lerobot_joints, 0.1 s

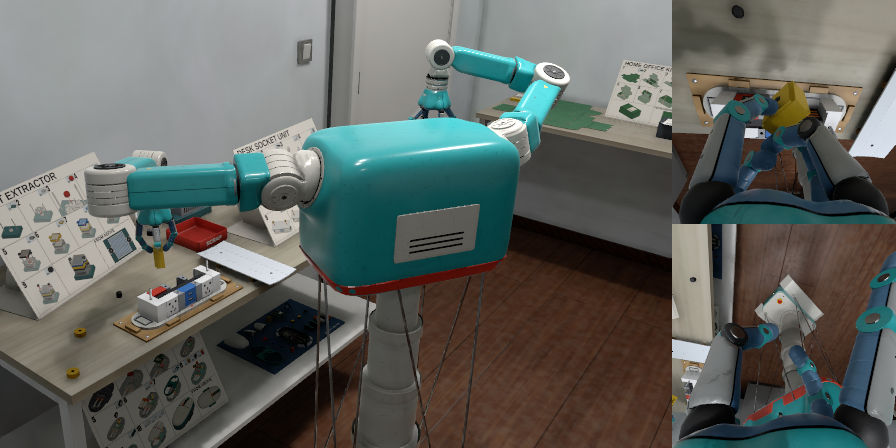R joints 86 77 -56 122 112 -101 -112, 354 -272 359, 0 0 -100, -100 0 0, 19, tips 0 -16 123, 93 0 111, 0 16 123, -96 0 108. L joints 20 89 -29 113 -94 77 21, 361 468 139, 4 -4 -100, 99 -15 4, 0, tips 0 -18 98, 17 0 124, 0 -19 87, -16 0 124. Torso joints 494. Base. Camera -1192 727 912, 82 -39 -41, -41 -91 4
{"right_j1.pos": 86.1, "right_j2.pos": 77.0, "right_j3.pos": -55.6, "right_j4.pos": 122.2, "right_j5.pos": 112.4, "right_j6.pos": -101.0, "right_j7.pos": -112.3, "right_grip.pos": 15, "right_thumb_x.pos": 0.0, "right_thumb_y.pos": -16.1, "right_thumb_z.pos": 123.1, "right_index_x.pos": 93.1, "right_index_y.pos": 0.0, "right_index_z.pos": 111.3, "right_middle_x.pos": 0.0, "right_middle_y.pos": 16.1, "right_middle_z.pos": 123.0, "right_ring_x.pos": -96.3, "right_ring_y.pos": 0.0, "right_ring_z.pos": 108.3, "left_j1.pos": 19.6, "left_j2.pos": 88.8, "left_j3.pos": -29.1, "left_j4.pos": 112.8, "left_j5.pos": -93.6, "left_j6.pos": 76.8, "left_j7.pos": 20.7, "left_grip.pos": 0, "left_thumb_x.pos": 0.0, "left_thumb_y.pos": -17.5, "left_thumb_z.pos": 98.4, "left_index_x.pos": 16.8, "left_index_y.pos": 0.0, "left_index_z.pos": 123.8, "left_middle_x.pos": 0.0, "left_middle_y.pos": -18.9, "left_middle_z.pos": 87.1, "left_ring_x.pos": -16.4, "left_ring_y.pos": 0.0, "left_ring_z.pos": 123.9, "t1.pos": 493.9, "forward.pos": 0.0, "left.pos": 0.0, "turn_left.pos": 0.0}

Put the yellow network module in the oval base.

{"right_j1.pos": 86.1, "right_j2.pos": 77.0, "right_j3.pos": -55.6, "right_j4.pos": 122.2, "right_j5.pos": 112.4, "right_j6.pos": -101.0, "right_j7.pos": -112.3, "right_grip.pos": 15, "right_thumb_x.pos": 0.0, "right_thumb_y.pos": -16.2, "right_thumb_z.pos": 123.1, "right_index_x.pos": 96.4, "right_index_y.pos": 0.0, "right_index_z.pos": 108.1, "right_middle_x.pos": 0.0, "right_middle_y.pos": 15.9, "right_middle_z.pos": 123.1, "right_ring_x.pos": -95.9, "right_ring_y.pos": 0.0, "right_ring_z.pos": 108.8, "left_j1.pos": 17.5, "left_j2.pos": 91.5, "left_j3.pos": -28.1, "left_j4.pos": 116.2, "left_j5.pos": -91.7, "left_j6.pos": 74.9, "left_j7.pos": 2.7, "left_grip.pos": 0, "left_thumb_x.pos": 0.0, "left_thumb_y.pos": -21.9, "left_thumb_z.pos": 90.1, "left_index_x.pos": 9.0, "left_index_y.pos": 0.0, "left_index_z.pos": 120.7, "left_middle_x.pos": 0.0, "left_middle_y.pos": -19.3, "left_middle_z.pos": 90.8, "left_ring_x.pos": -9.2, "left_ring_y.pos": 0.0, "left_ring_z.pos": 121.0, "t1.pos": 493.9, "forward.pos": 0.0, "left.pos": 0.0, "turn_left.pos": 0.0}
